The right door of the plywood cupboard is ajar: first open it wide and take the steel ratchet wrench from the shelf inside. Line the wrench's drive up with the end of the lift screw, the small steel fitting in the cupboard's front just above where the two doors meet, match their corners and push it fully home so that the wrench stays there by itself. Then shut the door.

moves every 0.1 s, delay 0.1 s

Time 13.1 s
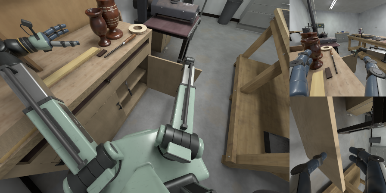C557 R593666448524570567539430559055t500464645i512536647m488536647e571621383 L404562379576507564564509424126t500575645i512426647m488426647e374567323

R419526477499500512500t500498500i500499500m500499500
R418528477499501514500t500495501
R419530478499501515500i500501500m500501500
R419531479499501516500
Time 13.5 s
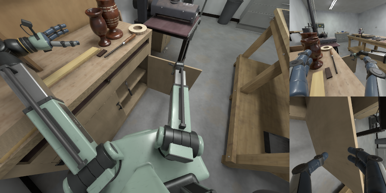C557 R566674440514573567549436560050t500466645i512533646m488533646e550627374 L404562379576507564564509424126t500575645i512426647m488426647e374567323

R419532480498501517500
R419533481498501519500
R420534482497502520500
R420536483497502521500
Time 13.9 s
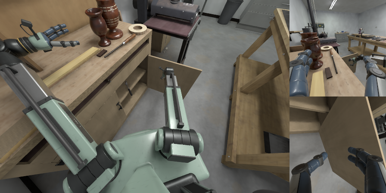C557 R540684434502575566560447560051t500465645i512533646m488533646e536634369 L404562379576507564564509424126t500575645i512426647m488426647e374567323

R420537485496503522500
R421538486495504523500
R421539488494505523500
R421540489494506523500
